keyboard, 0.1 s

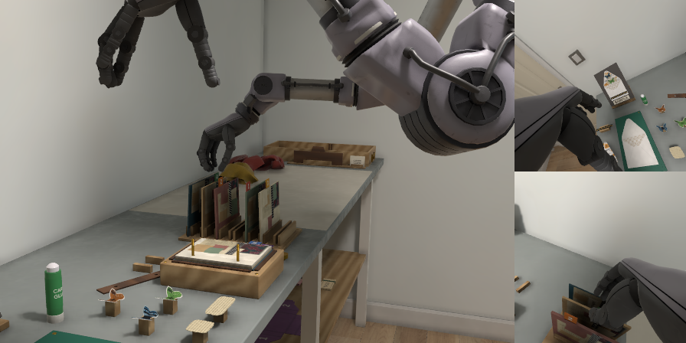R -100 238 1369, -11 94 -32, -95 0 32, 21, tips 15 29 124, 22 65 125, 5 65 126, -12 65 121, -32 66 109. L -112 14 694, 0 100 1, 100 0 -4, 96, tips 15 12 123, 26 -105 124, 5 -106 125, -16 -106 122, -40 -102 103. Base. Camera 407, 0 18 98, 100 -1 0

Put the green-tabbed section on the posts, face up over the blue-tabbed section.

R> f9 x7 thumb 0 4 0 index 0 -3 0 middle 0 -3 0 ring 0 -3 0 little 1 -3 1
